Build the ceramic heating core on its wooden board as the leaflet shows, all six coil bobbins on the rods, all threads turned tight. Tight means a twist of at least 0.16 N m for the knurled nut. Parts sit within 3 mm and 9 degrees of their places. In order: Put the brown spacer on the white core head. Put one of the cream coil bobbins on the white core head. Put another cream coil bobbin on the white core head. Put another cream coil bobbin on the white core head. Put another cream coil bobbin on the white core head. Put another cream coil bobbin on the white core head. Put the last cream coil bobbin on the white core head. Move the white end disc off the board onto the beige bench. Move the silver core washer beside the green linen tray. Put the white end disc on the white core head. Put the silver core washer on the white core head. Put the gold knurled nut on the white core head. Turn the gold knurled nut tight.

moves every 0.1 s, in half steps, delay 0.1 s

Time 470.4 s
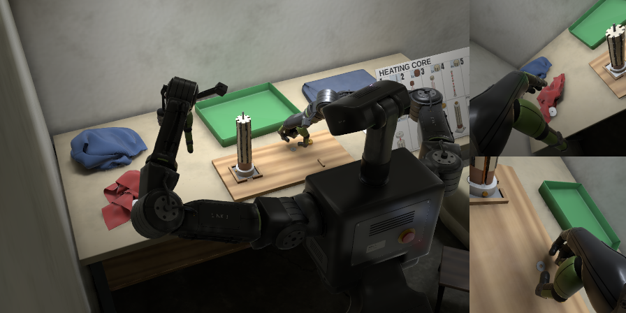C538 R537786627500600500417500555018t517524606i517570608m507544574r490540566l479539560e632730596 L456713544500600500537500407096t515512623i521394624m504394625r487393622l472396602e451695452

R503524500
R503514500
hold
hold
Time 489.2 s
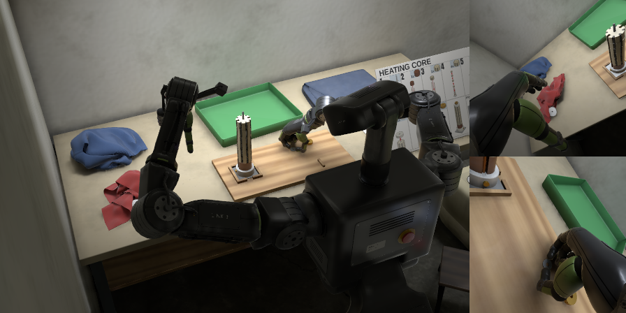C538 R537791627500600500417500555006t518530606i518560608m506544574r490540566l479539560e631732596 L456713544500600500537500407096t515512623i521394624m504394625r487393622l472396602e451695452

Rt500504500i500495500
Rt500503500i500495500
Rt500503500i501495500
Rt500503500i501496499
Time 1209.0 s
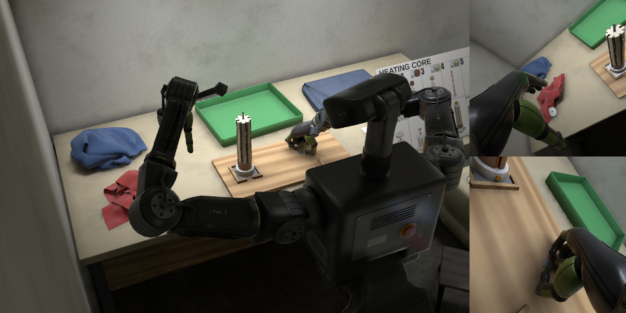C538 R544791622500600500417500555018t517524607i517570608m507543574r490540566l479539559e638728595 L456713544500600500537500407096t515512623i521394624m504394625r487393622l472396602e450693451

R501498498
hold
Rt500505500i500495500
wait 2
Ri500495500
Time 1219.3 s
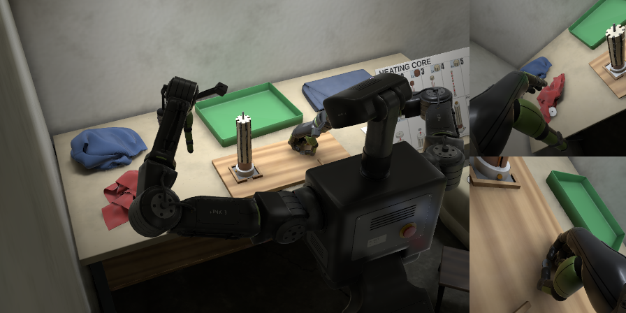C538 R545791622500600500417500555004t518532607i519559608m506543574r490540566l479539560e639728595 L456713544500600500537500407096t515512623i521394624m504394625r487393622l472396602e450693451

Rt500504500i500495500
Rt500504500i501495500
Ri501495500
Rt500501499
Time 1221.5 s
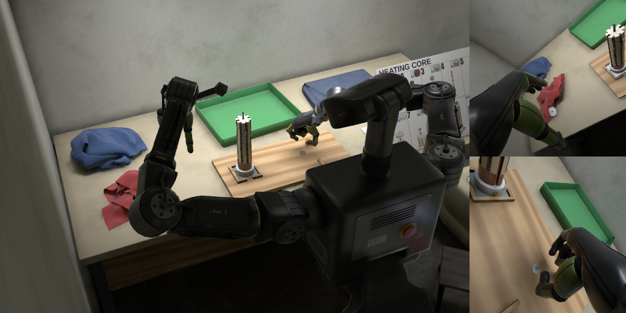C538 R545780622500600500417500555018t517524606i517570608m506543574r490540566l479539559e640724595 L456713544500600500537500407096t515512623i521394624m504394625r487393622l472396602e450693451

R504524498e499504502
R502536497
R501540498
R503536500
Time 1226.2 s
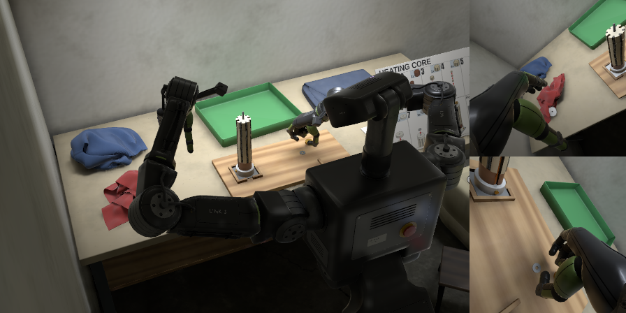C538 R545781622500600500417500555018t517524606i517570607m507543574r490540566l479539560e640724594 L456713544500600500537500407096t515512623i521394624m504394625r487393622l472396602e450692451

R501540498
R503536500
R503528500
R501520498
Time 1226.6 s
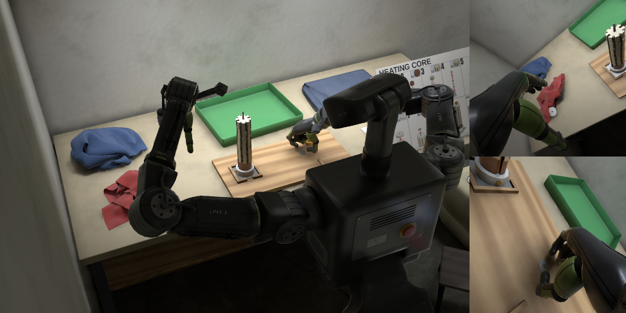C538 R545789622500600500417500555018t517524606i517570607m507543574r490540566l479539560e639727595 L456713544500600500537500407096t515512623i521394624m504394625r487393622l472396602e450693451

hold
hold
hold
R503498500t501505500i501495500
hold
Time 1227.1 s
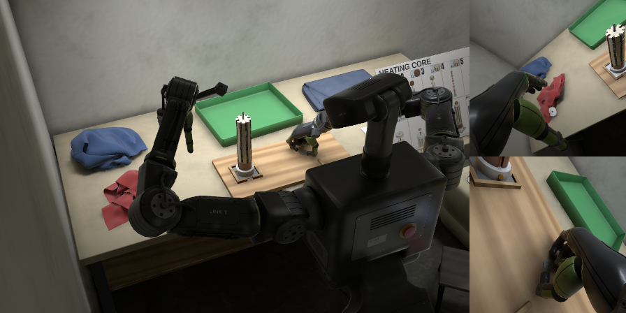C538 R545791622500600500417500555018t517524606i517570607m507543574r490540566l479539560e639728595 L456713543500600500537500407096t515512623i521394624m504394625r487393622l472396602e450693451

hold
Rt500502500i500495500
hold
Rt499497500i500495500
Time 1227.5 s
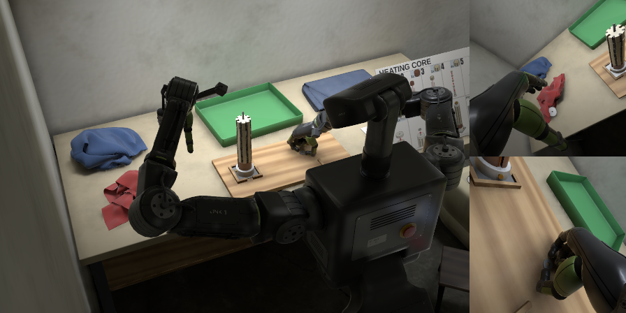C538 R545791622500600500417500555010t518529606i518564608m507543574r490540566l479539560e639728595 L456713544500600500537500407096t515512623i521394624m504394625r487393622l472396602e450693451

Ri500495500
Ri501495500
Rt500498500i501495500
Ri501495500
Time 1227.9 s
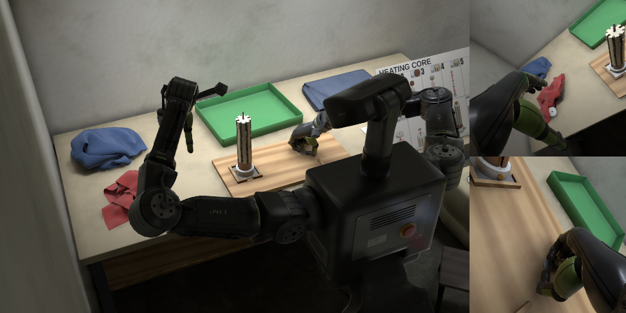C538 R545791622500600500417500555010t517526606i518559608m507543574r490540566l479539560e639728595 L456713544500600500537500407096t515512623i521394624m504394625r487393622l472396602e450693451

Ri500495500
Ri500495500
Rt500502500i500499499
Rt500505499i500498498m500500497r500500497l500500498
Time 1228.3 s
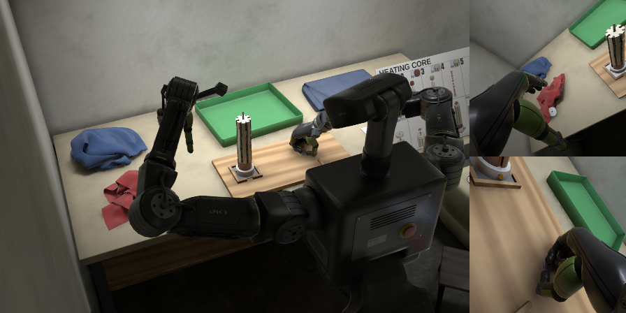C538 R545791622500600500417500555008t517525606i519552608m507543574r490540566l479539560e639728595 L456713544500600500537500407096t515512623i521394624m504394625r487393622l472396602e450693451

Rt500506499i500498498l501500497
Rm500500497r500500497
Rt500504501i500499502m500500502r500500502l500500502
Rt501504501i500500502
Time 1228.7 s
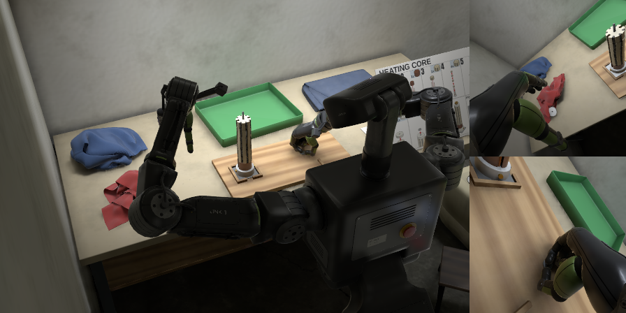C538 R545791622500600500417500555001t517531605i520550606m507543571r490540563l479539557e639728595 L456713544500600500537500407096t515512623i521394624m504394625r487393622l472396602e450693451

Rt500504501
Rt500505500
Rt500505500
Rt500505500
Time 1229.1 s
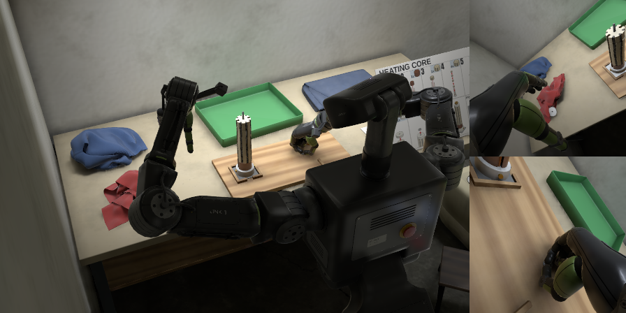C538 R545791622500600500417500555000t517535607i519551608m507543574r490540566l478539560e639728595 L456713544500600500537500407096t515512623i521394624m504394625r487393622l472396602e450693451

Rt500505500
Rt500505500
Rt500502498i500498498r500500499l501500499
R503492500t500499499i500499499
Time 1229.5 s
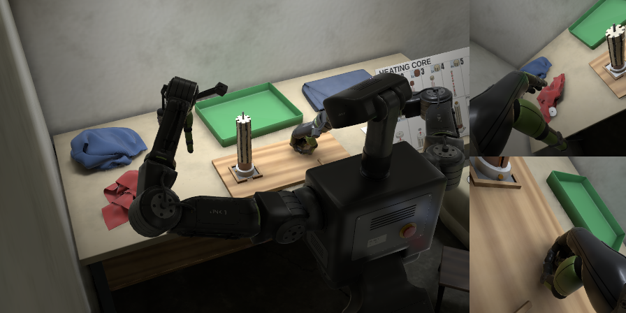C538 R545791622500600500417500555000t517540607i519552608m507543574r490540566l478539560e639728595 L456713543500600500537500407096t515512623i521394624m504394625r487393622l472396602e450693451

R503480500t500493500i499507500
R503466500t500487500i498516500r500500501
R502462497t500486501i498517500l500500501
R501462498i499512500
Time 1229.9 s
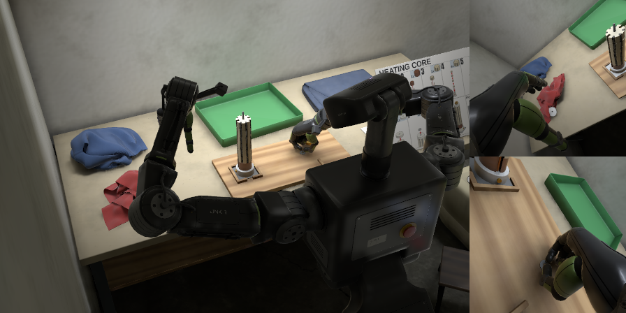C538 R545787622500600500417500555006t517531607i518561608m507543574r490540566l479539559e640726595 L456713544500600500537500407096t515512623i521394624m504394625r487393622l472396602e450693451

R501464498t500495500
R503474500t500498499i500502500
hold
hold
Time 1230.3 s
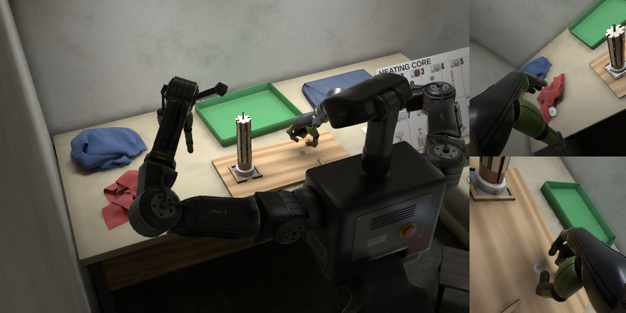C538 R545781622500600500417500555018t517524607i517570608m507543574r490540566l479539560e640724594 L456713543500600500537500407096t515512623i521394624m504394625r487393622l472396602e450693451

hold
R501514498
R501532498e496510502
R503540500e497512500
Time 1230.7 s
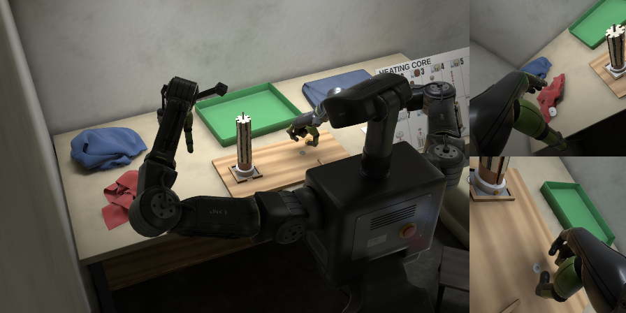C538 R545783622500600500417500555018t517524606i517570608m507543574r490540566l479539560e639725595 L456713543500600500537500407096t515512623i521394624m504394625r487393622l472396602e450693451

R503536500
R502528497
R502518497
R503508500
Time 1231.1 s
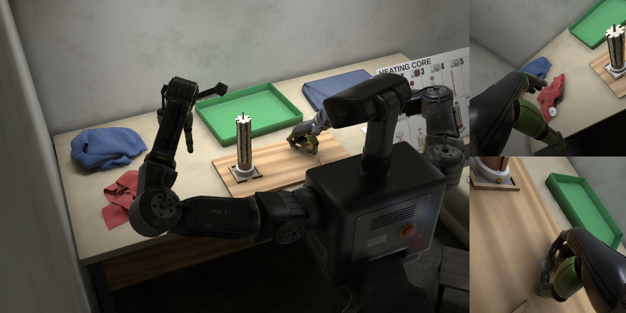C538 R545790622500600500417500555018t517524606i517570608m507543574r490540566l479539560e639728595 L456713544500600500537500407096t515512623i521394624m504394625r487393622l472396602e450693451

hold
hold
hold
Rt500505500i500495500
hold
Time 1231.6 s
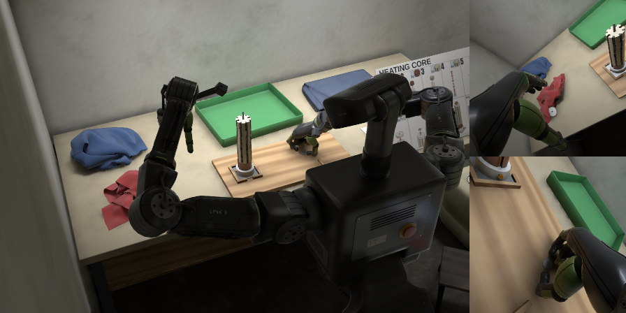C538 R545791622500600500417500555017t517524606i517569608m507543574r490540566l479539560e639728595 L456713544500600500537500407096t515512623i521394624m504394625r487393622l472396602e450693451

Ri500495500
Ri501495500
Rt500501500i500495500
Rt500497500i501495500
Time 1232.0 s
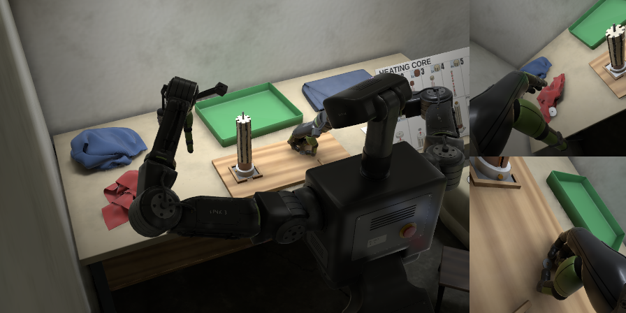C538 R545791622500600500417500555009t517529606i518562608m507543574r490540566l479539560e639728595 L456713544500600500537500407096t515512623i521394624m504394625r487393622l472396602e450693451

Rt500496500i501495500
Ri501495500
Ri500495500
Ri500495500
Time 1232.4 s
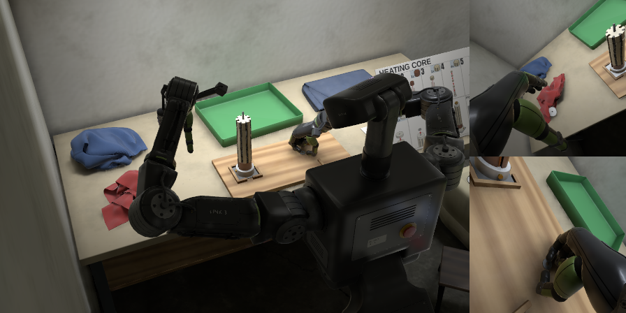C538 R545791622500600500417500555010t517525606i519557608m507543574r490540566l479539560e639728595 L456713544500600500537500407096t515512623i521394624m504394625r487393622l472396602e450693451

Ri500495500
Rt500502500i500499499
Rt501505499i501497498m500500498r500500497l500500498
Rt500505500i500498500m499500500r499500500l500500499
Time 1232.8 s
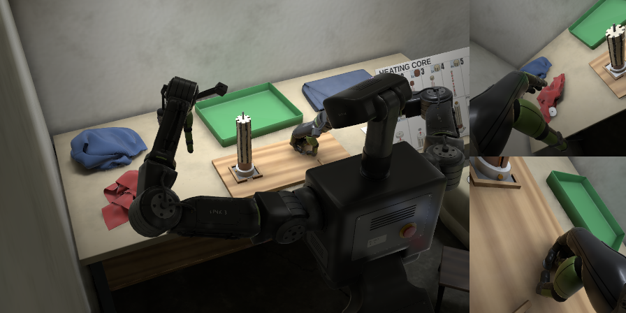C538 R545791622500600500417500555006t517527606i519553607m507543574r490540566l479539560e639728595 L456713544500600500537500407096t515512623i521394624m504394625r487393622l472396602e450693451

Rt500505500r499500500
Rt500504501r500500501l500500501
Rt500505500m500500501
Rt500505500
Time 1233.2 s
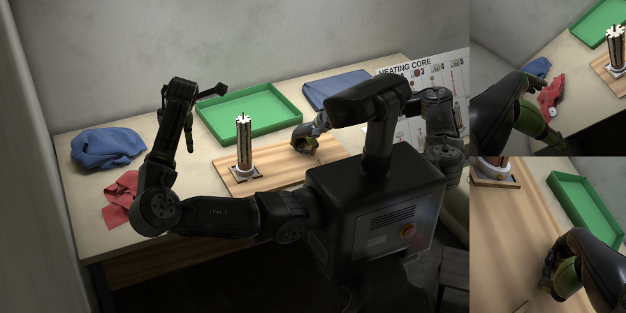C538 R545791622500600500417500555000t517533607i519552608m506543574r490540566l478539559e639728595 L456713544500600500537500407096t515512623i521394624m504394625r487393622l472396602e450693451

Rt500505499
Rt500505500
Rt500505500
Rt500504500
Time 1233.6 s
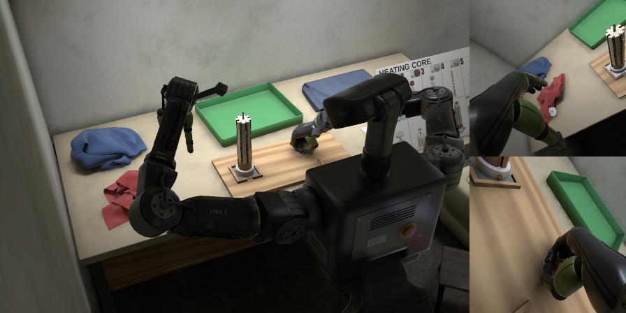C538 R545791622500600500417500555000t517539607i519552609m506543574r490540566l478539560e639728595 L456713544500600500537500407096t515512623i521394624m504394625r487393622l472396602e450693451

Rt500502500i500499499
R501492498t500499500i500500499
R501480498t500493502i499507500
R501468498t499487500i498515500
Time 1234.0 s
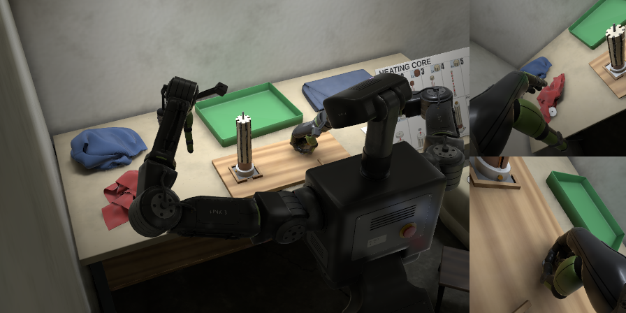C538 R545790622500600500417500555000t517539607i519552608m506543574r490540566l478539560e639728595 L456713544500600500537500407096t515512623i521394624m504394625r487393622l472396602e450693451

R504462498t500486500i498517499
R504460498
R503464500t500494500
R503474500t500498499
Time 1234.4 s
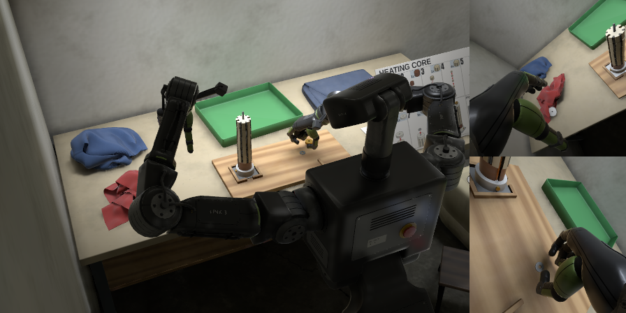C538 R545782622500600500417500555017t517525607i517570607m506543574r490540566l478539560e640724594 L456713543500600500537500407096t515512623i521394624m504394625r487393622l472396602e450693451

hold
R501496498
hold
hold
hold
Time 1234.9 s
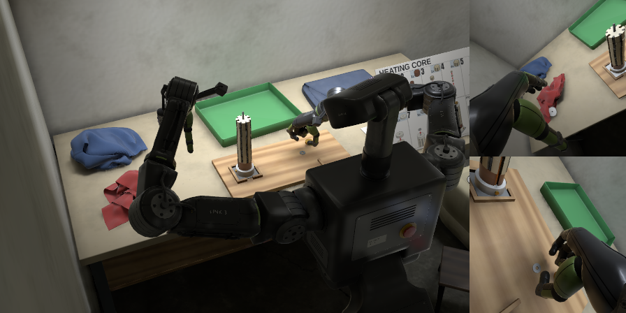C538 R545780622500600500417500555018t517524606i517570607m506543574r490540566l478539560e640723594 L456713544500600500537500407096t515512623i521394624m504394625r487393622l472396602e450693451

R503514500
R503532500
R502540501e496514502
R502536501
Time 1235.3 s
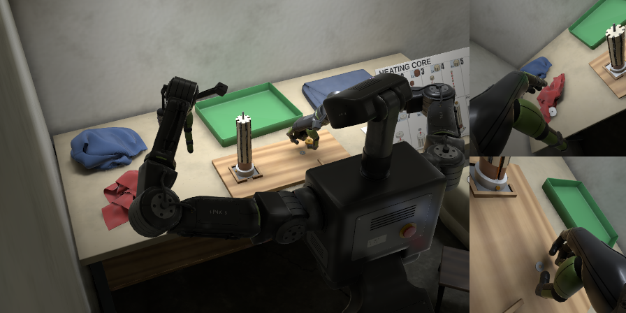C538 R545786622500600500417500555018t517524606i517570607m506543574r490540566l478539560e639726595 L456713544500600500537500407096t515512623i521394624m504394625r487393622l472396602e450693451

R501528498
R502518497
hold
R503500500
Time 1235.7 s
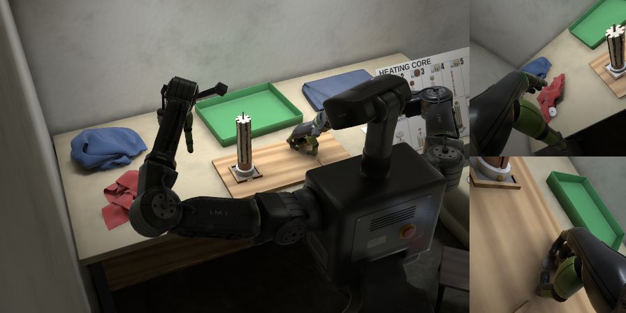C538 R545791622500600500417500555018t517524606i517570607m506543574r490540566l478539560e639728595 L456713544500600500537500407096t515512623i521394624m504394625r487393622l472396602e451693451

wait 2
Rt500505500i500496500
hold
Ri500496500
Ri500496500
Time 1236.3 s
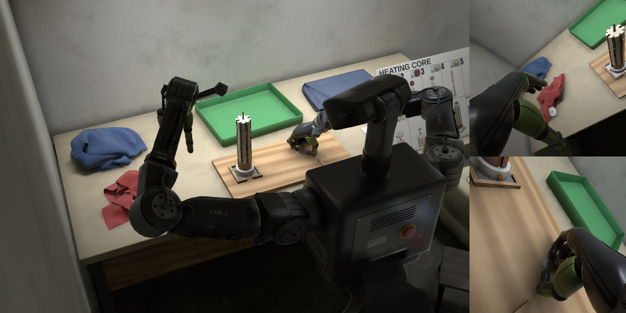C538 R545791622500600500417500555013t517528606i517567607m506543574r490540566l478539560e639728595 L456713544500600500537500407096t515512623i521394624m504394625r487393622l472396602e451693451

Rt500501500i500496500
Rt500497500i501495500
Rt500496500i501495500
Ri501495500
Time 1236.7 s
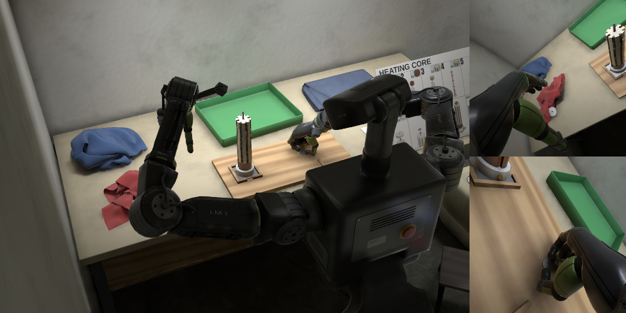C538 R545791622500600500417500555010t517529606i518563608m506543574r490540566l478539560e639728595 L456713544500600500537500407096t515512623i521394624m504394625r487393622l472396602e451693451

Ri500495500
Ri500495500
Ri500495500
Ri501495500
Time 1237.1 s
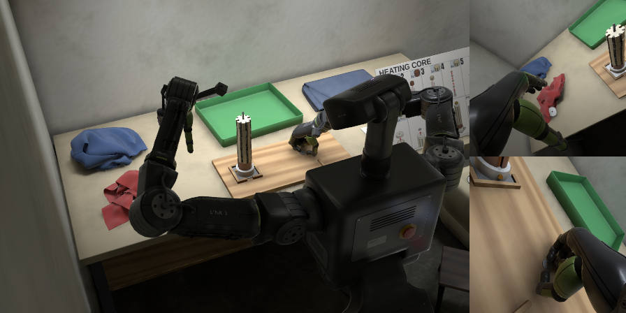C538 R545791622500600500417500555010t517525606i518558608m506543574r490540566l478539560e639728595 L456713544500600500537500407096t515512623i521394624m504394625r487393622l472396602e451693451

Ri501495500
Rt500502500i500499499
Rt500505499i500498498m500500497r500500498l501500498
Rt500505500i500498500m500501500r500500501l501500500
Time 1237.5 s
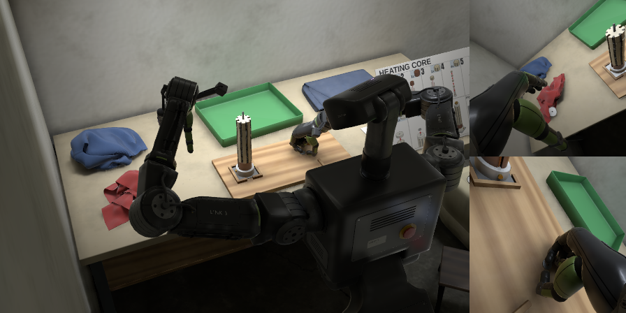C538 R545791622500600500417500555007t517526606i519553607m506543574r490540566l478539559e639728595 L456713544500600500537500407096t515512623i521394624m504394625r487393622l472396602e451693451

Rt500505500i500498501m500500501r500500501
Rt500504501m500500502l500500501
Rt500505500
Rt500505500
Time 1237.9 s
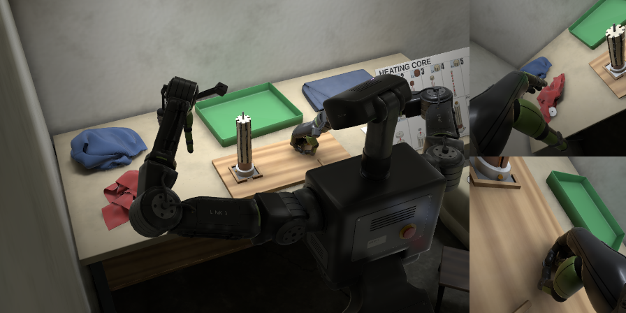C538 R545791622500600500417500555000t517532607i519551608m506543574r490540566l479539559e639728595 L456713544500600500537500407096t515512623i521394624m504394625r487393622l472396602e451693451

Rt500505500
Rt500505500
Rt500505500
Rt500505500
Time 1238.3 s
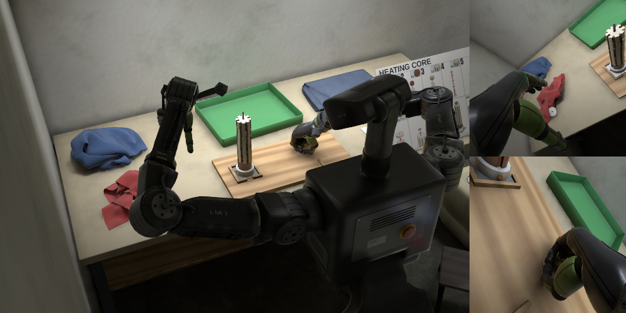C538 R545791622500600500417500555000t517538607i519551608m506543574r490540566l479539560e639728595 L456713544500600500537500407096t515512623i521394624m504394625r487393622l472396602e451693451

Rt500501499i500499499
R503492500t500498499i500500499
R503480500t500492500i499507500
R501468498t500488501i498516500
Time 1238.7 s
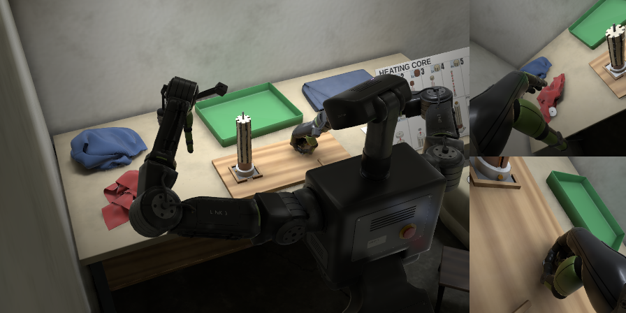C538 R545791622500600500417500555000t517539607i519552608m506543574r490540566l479539560e639728595 L456713544500600500537500407096t515512623i521394624m504394625r487393622l472396602e451693451

R501462498t500487500i498517500
R501462498
R503464500
R503472500t500498500
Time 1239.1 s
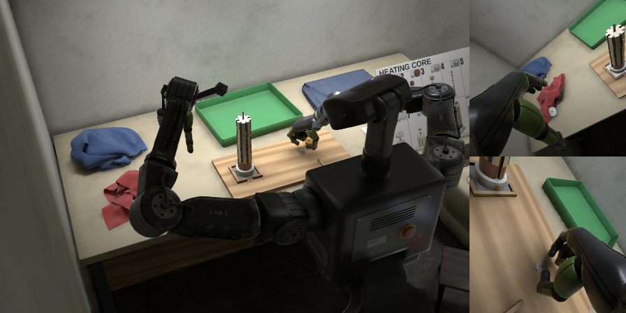C538 R545783622500600500417500555016t517525606i517569608m506543574r490540566l479539560e640724595 L456713543500600500537500407096t515512623i521394624m504394625r487393622l472396602e451693451

hold
hold
hold
hold
hold
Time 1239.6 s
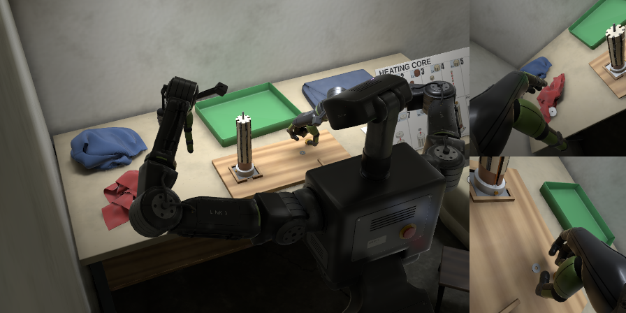C538 R545780622500600500417500555018t517524607i517570608m506543574r490540566l479539560e640723594 L456713544500600500537500407096t515512623i521394624m504394625r487393622l472396602e451693451

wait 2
R501516498
R501534498e496510502
R501542498
R501538498
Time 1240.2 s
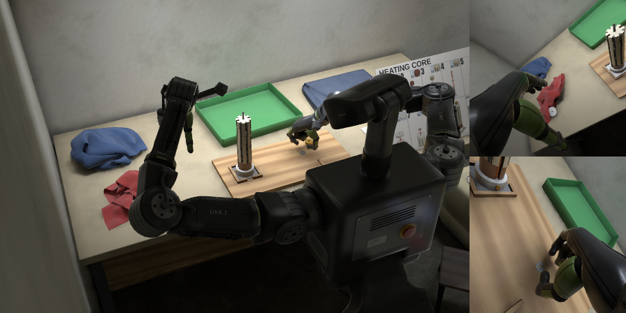C538 R545785622500600500417500555018t517524607i517570608m506543574r490540566l479539560e639725595 L456713543500600500537500407096t515512623i521394624m504394625r487393622l472396602e450693451

R503530500
R503518500
hold
hold
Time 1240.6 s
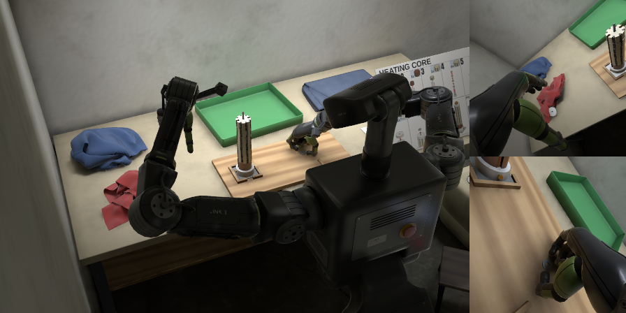C538 R545791622500600500417500555018t517524607i517570608m506543574r490540566l479539560e639728595 L456713544500600500537500407096t515512623i521394624m504394625r487393622l472396602e450693451

hold
R503498500
Rt500505500i500495500
hold
Ri501495500
Ri501495500
